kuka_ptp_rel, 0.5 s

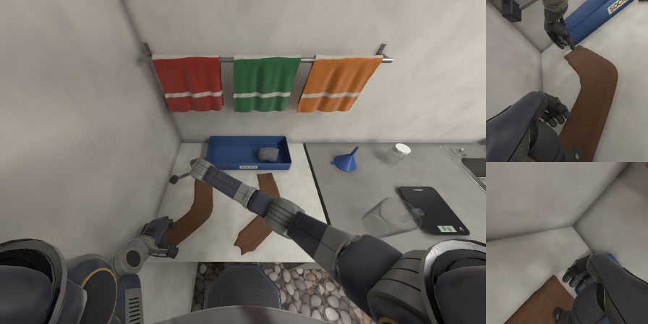R joints -31 47 -37 46 1 -52 40, 535 210 334, 6 3 -100, 90 43 7, 42, tips 15 18 124, 21 76 125, 4 75 125, -13 76 122, -28 78 109. L joints 16 -41 15 125 28 -51 -30, 267 282 328, 3 0 -100, -100 -9 -3, 48, tips 15 -15 124, 21 -78 125, 4 -78 125, -12 -79 121, -28 -81 109. Torso joints 752. Base. Head 0 52. Camera 107 2 985, 62 0 -79, 0 -100 0

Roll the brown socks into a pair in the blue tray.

R: PTP_REL {A1 -2.54, A2 0.22, A3 0.39, A4 -5.57, A5 -0.79, A6 2.30, A7 2.98}
R: GRIP(42.1)
L: PTP_REL {A1 -0.50, A2 0.99, A3 -0.87, A4 -4.88, A5 0.14, A6 3.90, A7 -1.16}
L: GRIP(48.0)
